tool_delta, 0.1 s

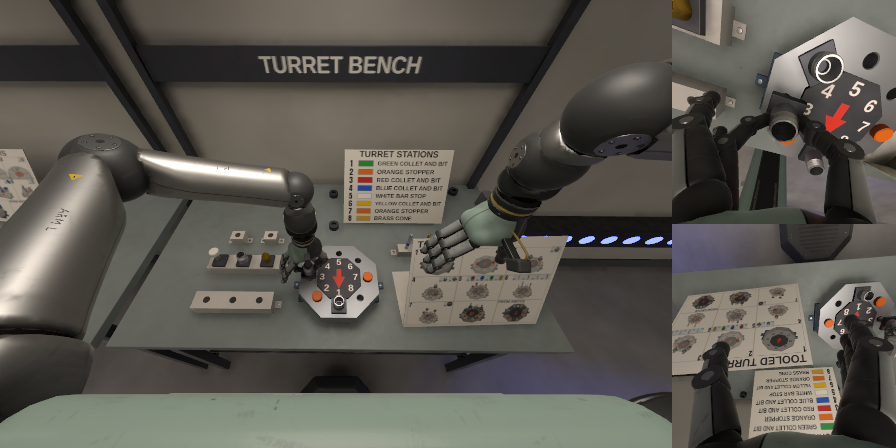R 263 396 240, 0 100 0, -100 0 0, 126, tips 0 -75 145, 23 74 147, 0 74 147, -23 74 147. L -86 618 340, -1 100 0, 97 1 24, 26, tips 0 22 144, 23 -77 145, 0 -21 146, -23 -78 145. Base. Head 0 50. Camera 750, 0 77 64, 100 0 0

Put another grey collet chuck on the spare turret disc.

R500500500500500500500i500500500m500500500r500500500 L500500504500500500485t500467483i500500500m500547470r500500500 B500500500 E500500
